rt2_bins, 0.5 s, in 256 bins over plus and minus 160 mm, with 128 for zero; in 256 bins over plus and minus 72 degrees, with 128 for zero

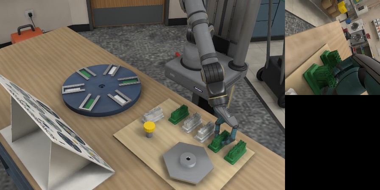R 425 387 37, 34 0 -94, 0 100 0, 16, tips 13 23 104, 18 52 106, 2 52 105. Base. Camera 1036 654 726, -53 -56 -63, -73 69 0

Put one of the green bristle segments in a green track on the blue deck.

0 149 82 178 128 128 104 250 128 128 128 128 128 128 128 128 128 128 128 128
